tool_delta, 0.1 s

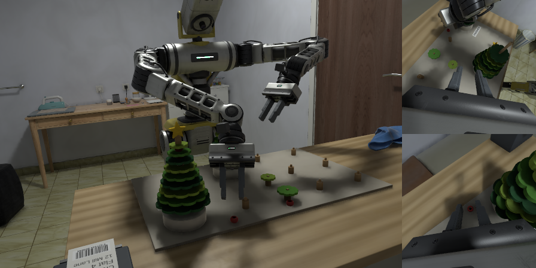R 54 303 621, -8 74 -67, -99 -2 10, 29. L 199 182 895, -57 71 -42, -60 0 80, 30. Base. Camera 377, -2 24 97, 100 6 0

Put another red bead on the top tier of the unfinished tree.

R501498512498505505500 L500500500500500500500
